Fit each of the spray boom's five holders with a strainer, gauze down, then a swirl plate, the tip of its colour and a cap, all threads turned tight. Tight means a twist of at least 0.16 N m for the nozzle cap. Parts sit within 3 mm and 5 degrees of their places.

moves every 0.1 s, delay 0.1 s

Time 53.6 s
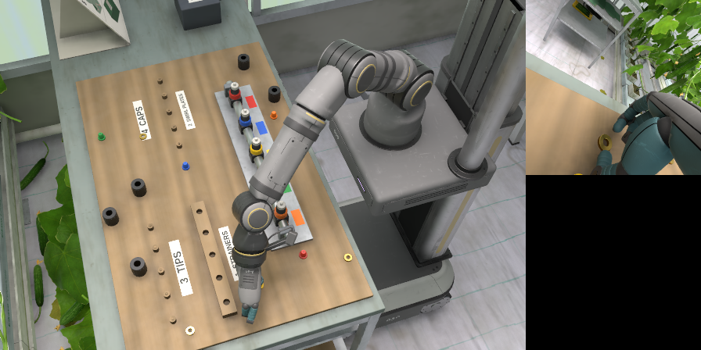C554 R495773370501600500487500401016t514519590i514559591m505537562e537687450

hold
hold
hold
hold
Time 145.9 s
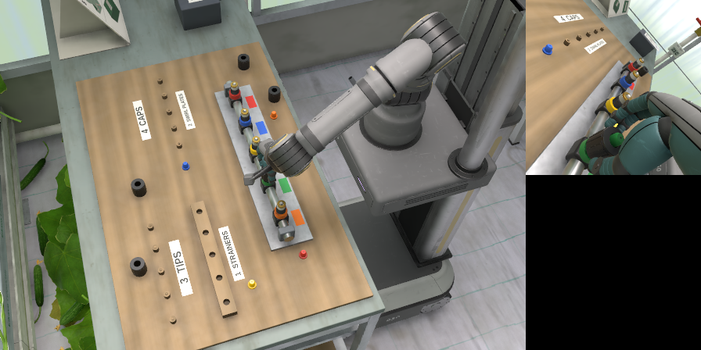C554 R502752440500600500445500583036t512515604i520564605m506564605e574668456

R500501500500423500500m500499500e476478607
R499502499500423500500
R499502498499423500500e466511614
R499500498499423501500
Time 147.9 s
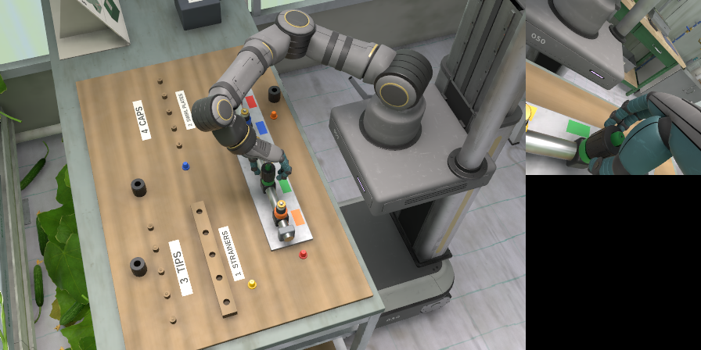C554 R503753439501600499600499496035t512515604i520564605m505563605e515714504

hold
hold
hold
hold
R499499500500501500500t500505500i500495500m500495500e501497500
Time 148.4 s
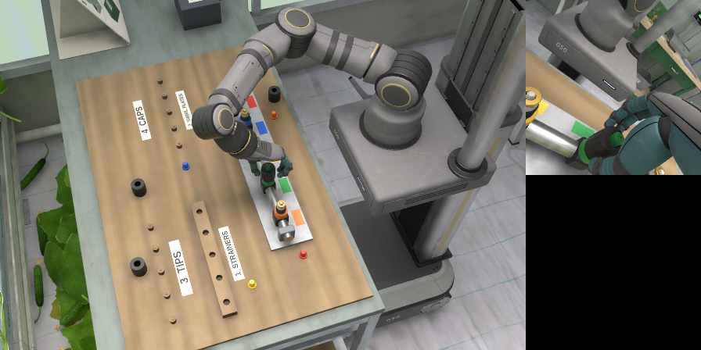C554 R503753439500600500600500504035t512515604i520564605m505563605e515712503

R499499500500502500500e503492501
R500500500500506500500i500495500m500495500e505488504
R500500500499512500500t500504500i500495500m500495500
R500500500499524500500t500499500i500495500m500495500
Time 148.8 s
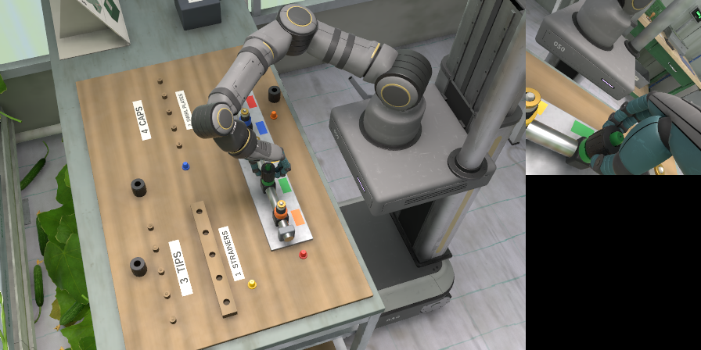C554 R503753439500600500600500496026t512519605i520557605m505557605e516709503

R500500501500537500500i500495500m500495500
R500500501500553500500t501506499i499498499m500498499
R499500500500565500500t502517496i499495498m500494497
R499499500499572500500t503526492i498491497m499490495e543480550
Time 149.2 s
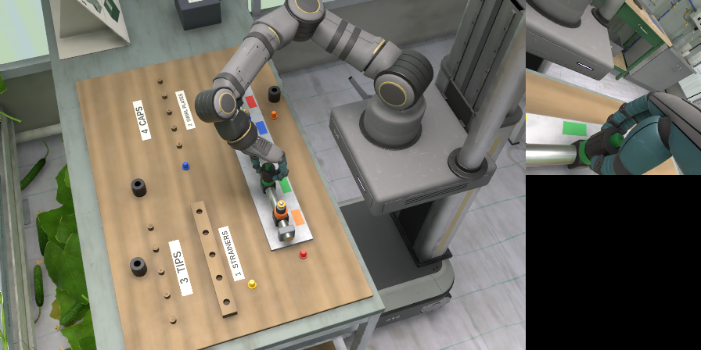C554 R503753439499600500586501449023t512520604i520556605m506556605e523706515

R499499500499575500500t503526491i498489497m499489495
R500499500499575500500i498488496m499488495
R499498500499575500500
R499498500498576500500
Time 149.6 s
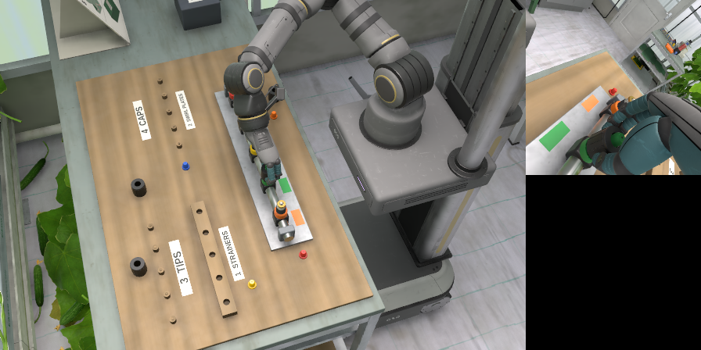C554 R503753439499600501506501400021t512521604i520555605m505556605e541694527

R499497500498575500500
R499498500498569500500
R499498500499561500500
R499499499499555500500e555459425
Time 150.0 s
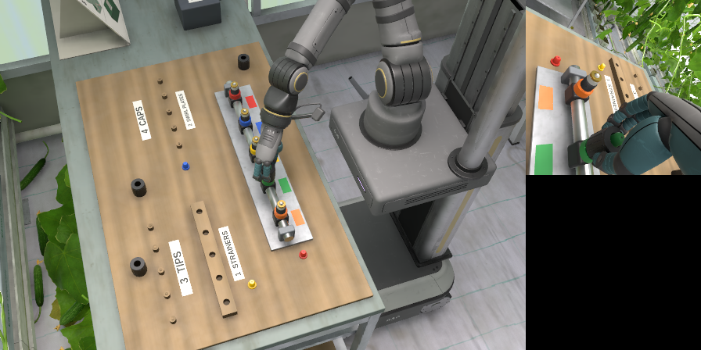C554 R503753439499600500440499420021t512522604i521556605m505556605e565669512

R500500499499549499500
R500500500499545499500
R500500500499542499500
R500499500500547500500
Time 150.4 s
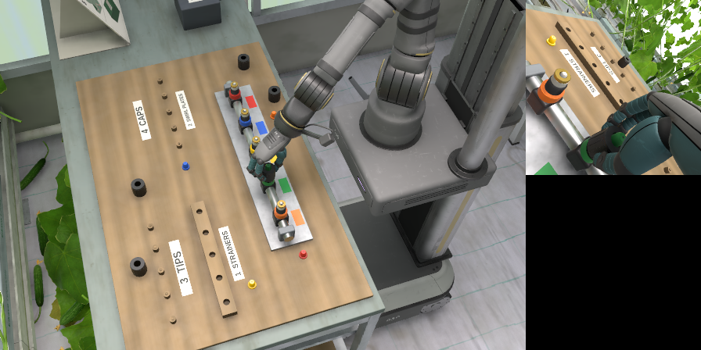C554 R503754439500600500407500463021t511522604i521556605m505556605e575663494

R499499500500558500500e484497476
R499499500500565501500
R499499500500565501500
R500499500500559501500
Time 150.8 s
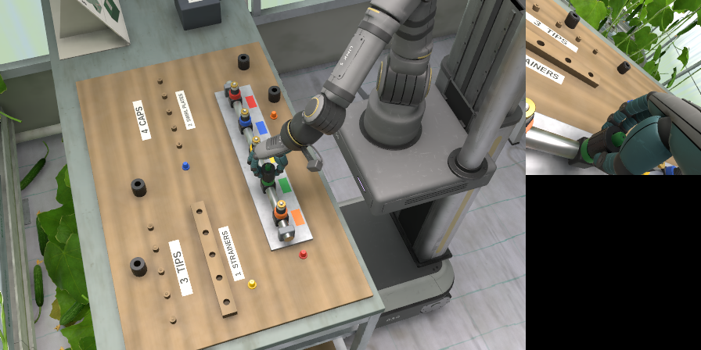C554 R502754439500600500404500529021t509522604i521555605m505556605e571662483

R500499501500554500500t508524492m500486494e503507440
R500499502500550500500
R501498501500549500500
R501498500500543501500t513524492
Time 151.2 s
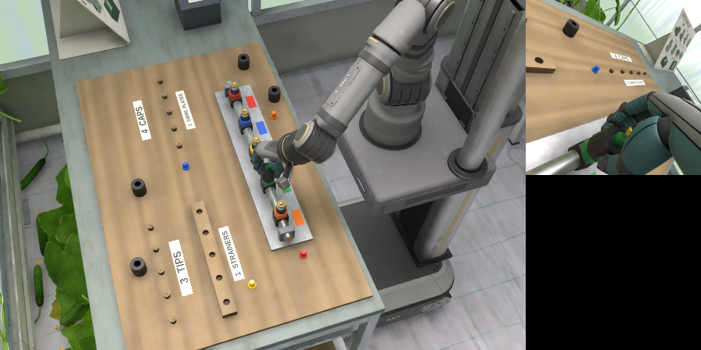C554 R502754440500600500437500578020t505523603i521555605m506556605e572665464

R499500500500490500500e498497512
Rt516523492i497488496
hold
hold
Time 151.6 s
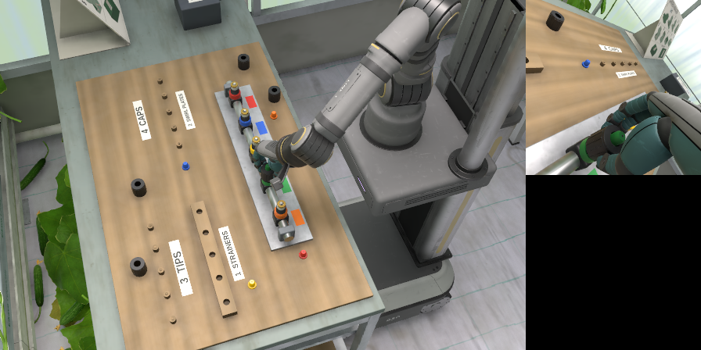C554 R503754440500600500431499573020t509522604i521555605m506555605e572665466

hold
R499500500500500500500
hold
Rt513525491i497486496m499488495
hold
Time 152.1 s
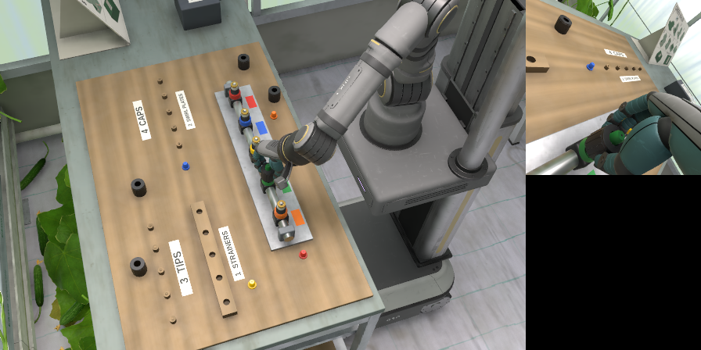C554 R503754440499600501431499572020t510522604i521556605m505555605e572665467

R499500500
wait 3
R498500499t511521493i497487496m500491496
R497500499499499499500t505509498i498495499m500496499
R497500499499497499500t500499500i500501500m500501500
R498500499499494500500i500501500m500501500
R498500499500487500500t501499500i500502500m500502500
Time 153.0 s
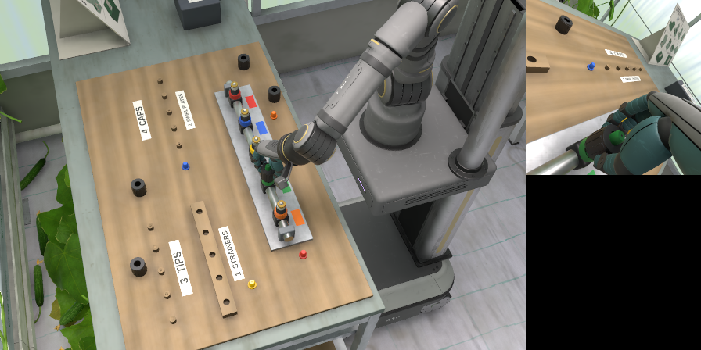C554 R503754440500600500430500571023t509520604i521557605m505555605e572664468

R499499499500479500500t502498500i500502500m500502500
R498498500500468500500t502496500i500505500m500504500
R499496500499459500500t503495500m500506500
R499493501499453500500t502497500i499503500m501505500
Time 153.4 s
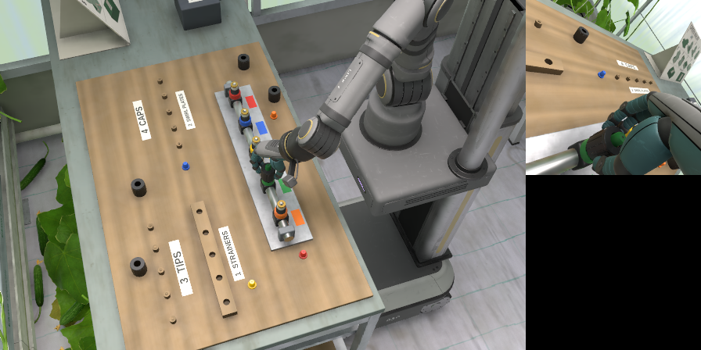C554 R502753439500600500414499551030t510517604i521560605m505559605e570663480

R500490500499450500500t502499500
R500488500500450500500
R500486500500450500500
R499485501500452501500
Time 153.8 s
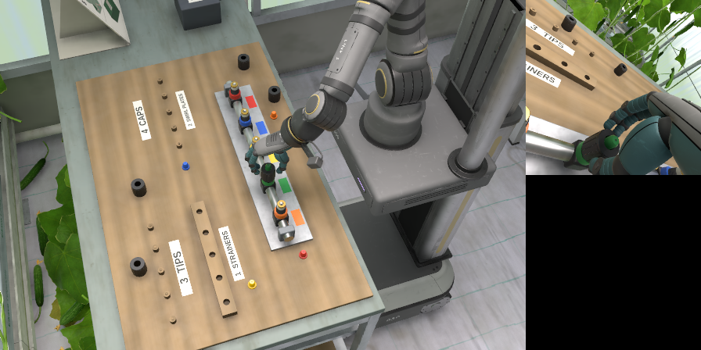C554 R502750439500600500400500497035t512515604i520562605m505563605e564667505

R499483501500457501500
R499483500500470501500e492526539
R499482497500483500500e494515520
R497483489
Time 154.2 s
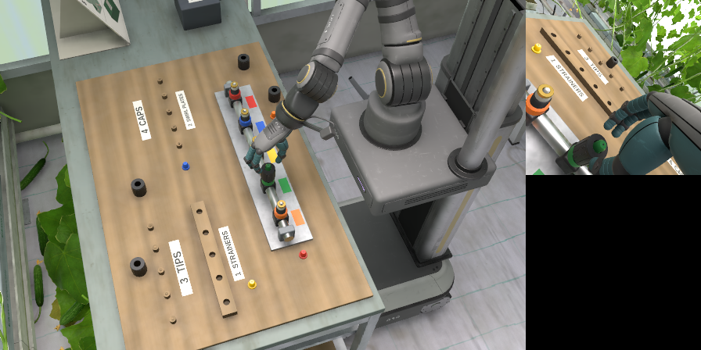C554 R502744439499600499412499453034t512515604i520562605m505563605e561677521

R496485478500496499500
R494493462500495499500
R492502448500493500500e482479450
R490511439500491500500e481477436
